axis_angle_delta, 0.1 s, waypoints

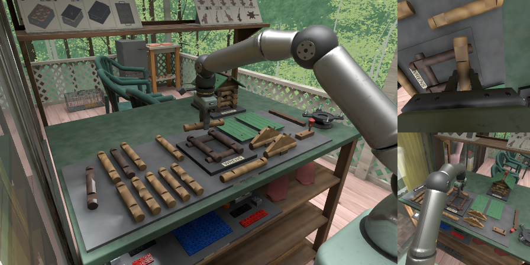R 667 138 102, 4 -1 -100, 98 -20 4, 26. Camera -55 643 504, 75 -50 -44, -55 -83 0

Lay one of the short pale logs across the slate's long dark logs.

position: 0.8 -0.4 -1.9; rotation: 0.00 0.00 1.00 8.0; gripper: 1.8
